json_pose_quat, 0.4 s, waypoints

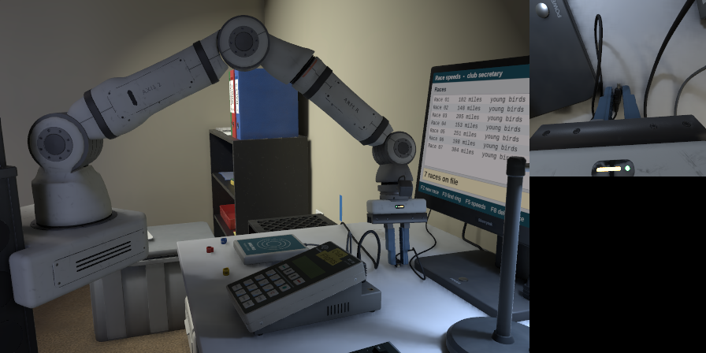R 374 -584 18, -18 -11 -98, -52 86 0, 14. Camera -504 -784 351, 85 50 -18, 50 -87 -2
{"arm": {"position": [0.374, -0.584, 0.018], "rotation": [0.103, 0.267, -0.958, 0.029], "gripper": 0.014}}

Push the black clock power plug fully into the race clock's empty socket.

{"arm": {"position": [0.376, -0.580, 0.019], "rotation": [0.215, 0.339, -0.912, 0.082]}}
